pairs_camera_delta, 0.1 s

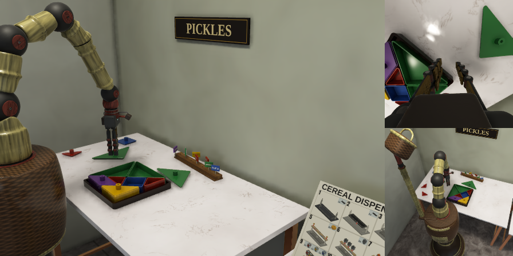R -374 103 1801, 2 95 30, 7 -30 95, 39. Base. Camera 757, -1 -95 -31

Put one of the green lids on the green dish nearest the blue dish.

position x=-13 y=-18 z=+54 rotation rx=+0.6 ry=-0.1 rz=+0.2 | base forward=+0 left=+0 turn_left=+0.0
